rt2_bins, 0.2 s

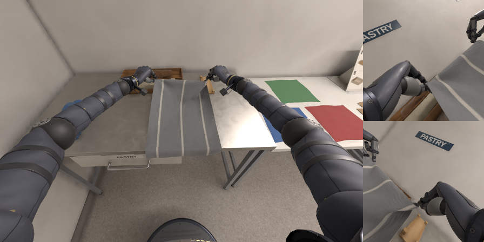R 825 -196 1000, 63 38 -68, 58 35 73, 0, tips 13 48 122, 23 49 125, 4 50 125, -13 47 122, -27 49 109. L 828 108 1004, 60 -38 -71, -59 38 -71, 0, tips 15 -38 126, 17 -51 126, 6 -45 62, -10 -43 56, -22 -42 51. Base. Head -3 49. Camera 128 -4 1437, 66 -3 -75, -5 -100 0

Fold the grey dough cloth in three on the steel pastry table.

0 128 128 128 128 128 128 255 128 128 128 128 128 128 128 128 128 128 128 128 128 128 128 128 128 128 128 128 128 255 128 128 128 128 128 128 128 128 128 128 128 128 128 128 128 128 128 128 128 128
